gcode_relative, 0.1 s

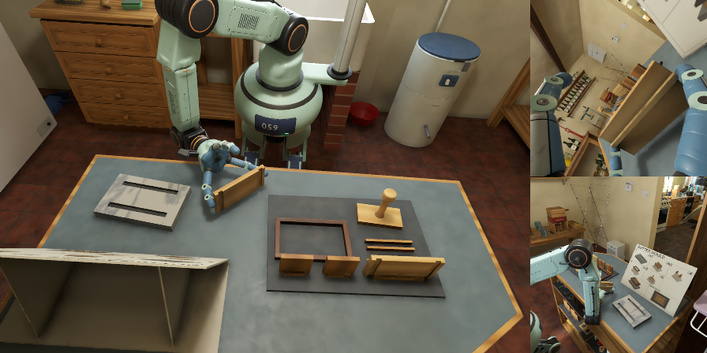R 433 -69 93, 70 71 12, 9 9 -99, 142, tips 0 -78 146, 81 39 141, -81 39 141. Base. Camera 944 25 655, -68 -4 -73, -9 100 3

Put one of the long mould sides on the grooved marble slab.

G91 G1 X-0.3 Y-0.4 Z-5.0 A0.2 B-0.1 C0.0 S141.5
